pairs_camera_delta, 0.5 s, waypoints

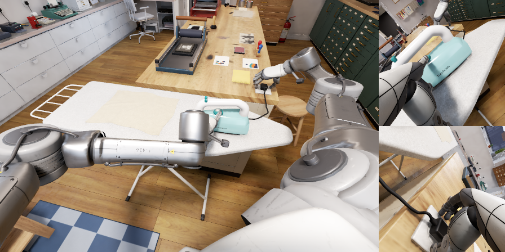R 410 -218 909, 8 36 93, -97 -17 15, 59, tips 12 13 134, 25 89 135, 6 88 135, -11 90 131. L 74 57 639, 4 64 77, -36 72 -59, 85, tips 11 -2 134, 27 -168 83, 5 -38 78, -10 -36 73. Camera 1413, 0 -69 -72

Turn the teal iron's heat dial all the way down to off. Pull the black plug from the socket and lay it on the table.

R: position x=+1 y=+1 z=+2 rotation rx=-0.2 ry=+0.0 rz=+0.0 grip=-1 thumb thumb_x=+0 thumb_y=+0 thumb_z=+0 middle middle_x=+0 middle_y=+0 middle_z=+0 ring ring_x=+0 ring_y=+0 ring_z=+0 | L: position x=+10 y=+1 z=+16 rotation rx=-3.5 ry=-1.4 rz=+1.3 grip=-15 thumb thumb_x=+0 thumb_y=+0 thumb_z=+0 index index_x=+1 index_y=+14 index_z=+22 middle middle_x=+0 middle_y=+0 middle_z=+0 ring ring_x=+0 ring_y=+0 ring_z=+0
